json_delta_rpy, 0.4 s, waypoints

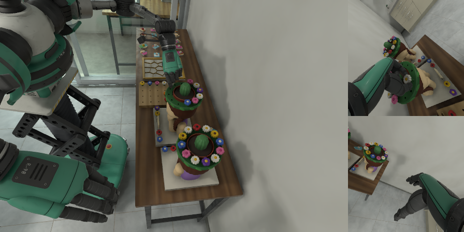R 367 -462 454, 0 0 -100, 100 0 0, 96, tips 15 -12 123, 21 106 124, 4 106 125, -13 107 122, -28 104 102. L 509 62 282, 19 4 -98, -19 98 0, 11, tips 16 -28 124, 16 -64 125, 7 -45 63, -10 -42 56, -22 -41 51. Base. Camera 510 -557 814, 4 63 -77, 99 6 10

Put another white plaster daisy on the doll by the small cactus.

{"right": {"position": {"x": 0.0, "y": 0.1, "z": 0.0}}, "left": {"position": {"x": -0.5, "y": 0.4, "z": -9.9}, "grip": 0.00, "thumb": {"thumb_x": 1.5, "thumb_y": -12.8, "thumb_z": -3.7}, "index": {"index_x": 1.6, "index_y": 11.9, "index_z": -3.6}, "middle": {"middle_x": 0.0, "middle_y": 0.0, "middle_z": -0.1}, "ring": {"ring_x": -0.5, "ring_y": 0.5, "ring_z": 0.5}, "little": {"little_x": 0.7, "little_y": 0.9, "little_z": 0.7}}, "base": {"forward": 0.0, "left": -0.2, "turn_left": 0.0}}
